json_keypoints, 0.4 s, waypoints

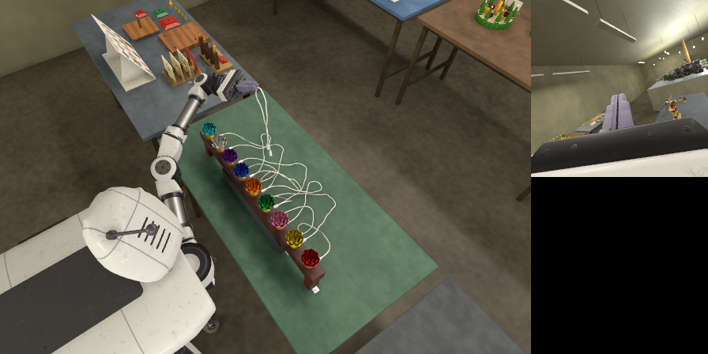R 716 351 1420, 42 -84 33, -86 -49 -13, 1. Base. Camera 212 -451 2248, 32 47 -82, 81 -58 -2
{"arm": {"points": [665.3, 452.2, 1380.3, 725.1, 356.2, 1421.6, 707.4, 346.2, 1418.9]}, "base": [0.0, 0.0, 0.000]}

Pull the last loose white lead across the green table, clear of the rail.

{"arm": {"points": [665.7, 452.2, 1380.1, 725.4, 356.1, 1421.5, 707.9, 346.2, 1418.8]}, "base": [60.1, -1.1, 0.000]}
